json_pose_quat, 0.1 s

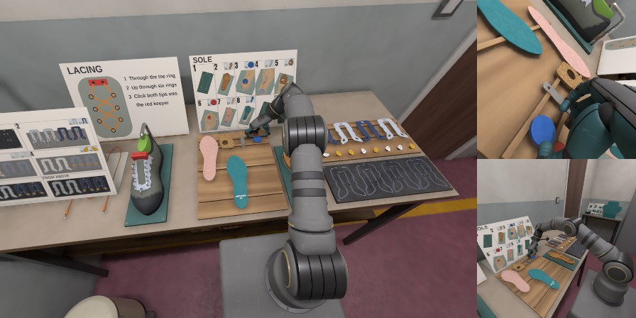R 567 8 33, 0 0 -100, -1 100 0, 28, tips 13 11 91, 13 67 91, 5 37 62. Base. Camera 13 150 647, 59 -7 -80, -12 -99 0
{"arm": {"position": [0.567, 0.008, 0.033], "rotation": [0.001, 0.004, -1.000, -0.001], "gripper": 0.028, "thumb": [0.013, 0.011, 0.091], "index": [0.013, 0.067, 0.091], "middle": [0.005, 0.037, 0.062]}, "base": [0.000, 0.000, 0.000]}

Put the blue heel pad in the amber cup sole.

{"arm": {"position": [0.566, 0.009, 0.017], "thumb": [0.013, 0.011, 0.090]}}
